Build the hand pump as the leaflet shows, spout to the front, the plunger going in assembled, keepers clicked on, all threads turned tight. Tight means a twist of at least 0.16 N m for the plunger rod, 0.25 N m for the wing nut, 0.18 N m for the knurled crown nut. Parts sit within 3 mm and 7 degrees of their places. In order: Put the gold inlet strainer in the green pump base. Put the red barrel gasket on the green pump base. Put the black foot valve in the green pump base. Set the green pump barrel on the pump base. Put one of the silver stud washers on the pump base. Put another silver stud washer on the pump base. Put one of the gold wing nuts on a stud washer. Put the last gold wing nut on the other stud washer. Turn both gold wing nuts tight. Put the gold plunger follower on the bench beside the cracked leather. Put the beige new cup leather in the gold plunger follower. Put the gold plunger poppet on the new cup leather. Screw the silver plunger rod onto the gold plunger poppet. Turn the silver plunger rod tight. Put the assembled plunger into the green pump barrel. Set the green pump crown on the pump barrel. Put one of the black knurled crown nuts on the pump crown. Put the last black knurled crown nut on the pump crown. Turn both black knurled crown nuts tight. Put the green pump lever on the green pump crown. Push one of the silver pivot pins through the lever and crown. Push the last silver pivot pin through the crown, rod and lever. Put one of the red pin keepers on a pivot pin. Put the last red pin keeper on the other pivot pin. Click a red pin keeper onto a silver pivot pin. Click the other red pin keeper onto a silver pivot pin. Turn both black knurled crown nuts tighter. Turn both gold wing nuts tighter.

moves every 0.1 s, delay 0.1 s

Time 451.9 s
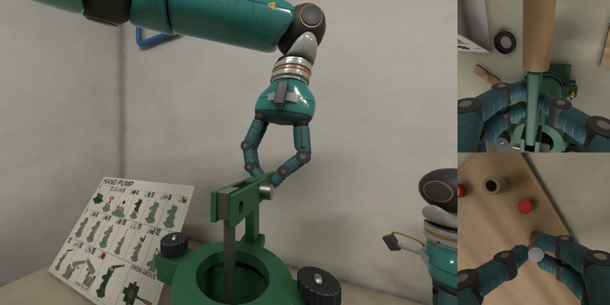C500 R591575316500600500581500559006t500487645i512510646m488511646e597498245 L516509315478598498588518455005t500511645i512489646m488489646e455442306 E525500

R500474499
R500471499
R500472499
R499473499500500501500
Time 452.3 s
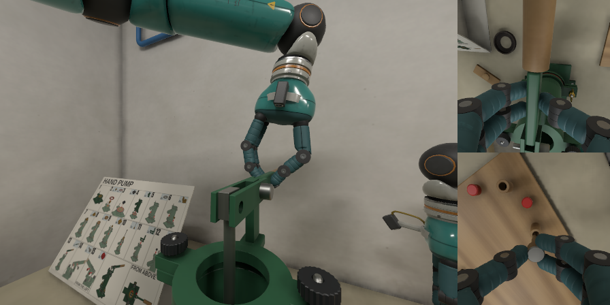C500 R591564316500600500581500559006t500487645i512510646m488511646e600493244 L516509315478598498588518455005t500511645i512489646m488489646e455442306 E525500

R491470493502498506500
R483464486506495512500
R475465477509493519500
R467469471512491524500
